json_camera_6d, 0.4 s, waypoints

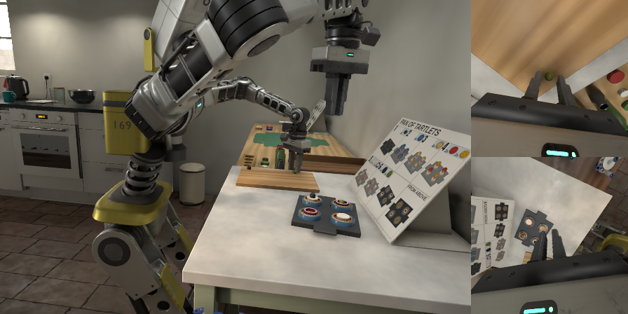R 205 -99 618, -5 97 25, -90 7 -44, 12. L 234 44 1184, -5 97 25, -49 -24 84, 31. Base. Camera 362, 5 -97 -25
{"right": {"position": [0.205, -0.099, 0.618], "rotation": [0.440, 0.243, -0.865, -0.897, 0.070, -0.436], "gripper": 0.012}, "left": {"position": [0.234, 0.044, 1.184], "rotation": [-0.870, 0.082, -0.486, -0.490, -0.240, 0.838], "gripper": 0.031}, "base": [0.000, 0.000, 0.000]}

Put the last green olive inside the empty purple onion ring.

{"right": {"position": [0.205, -0.099, 0.618], "rotation": [0.440, 0.244, -0.865, -0.897, 0.070, -0.436], "gripper": 0.012}, "left": {"position": [0.234, 0.047, 1.184], "rotation": [-0.870, 0.083, -0.486, -0.491, -0.240, 0.838], "gripper": 0.031}, "base": [0.000, 0.000, 0.000]}
